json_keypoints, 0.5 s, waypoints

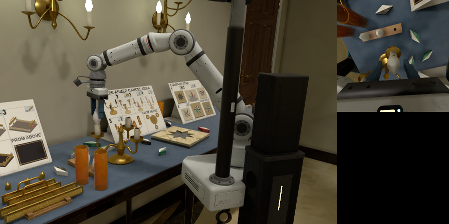R 374 530 1006, 1 1 -100, 93 36 1, 56. Base. Camera -933 681 1333, 91 -34 -23, -34 -94 4
{"arm": {"points": [373.2, 528.8, 1125.8, 338.6, 516.4, 1005.4, 409.3, 543.5, 1006.1]}, "base": [0.0, 0.0, 0.000]}

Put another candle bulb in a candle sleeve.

{"arm": {"points": [364.2, 536.0, 1187.5, 331.2, 519.7, 1067.2, 398.8, 553.8, 1067.8]}, "base": [0.3, 0.0, 0.000]}
